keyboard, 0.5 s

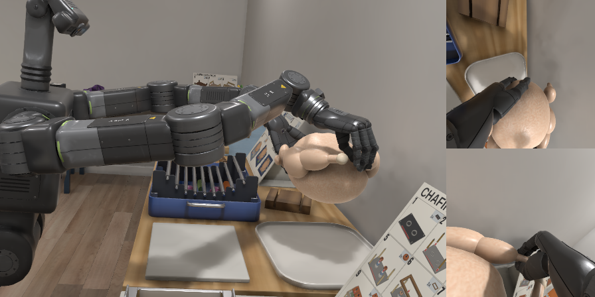R 313 221 977, 37 91 -18, 76 -41 -51, 0, tips 13 41 123, 22 54 126, 5 50 123, -13 48 122, -28 49 109. L 255 238 1208, 65 1 -76, -18 -97 -17, 36, tips 69 -88 86, 33 -134 106, 6 -144 112, -22 -135 107, -47 -114 93. Base. Camera 1349, 2 21 98, 100 -8 0

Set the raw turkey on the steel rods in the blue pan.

R> d1 f1 s2 L> d1 s2 x15 ring 0 -1 -1 B -4 8 0.0
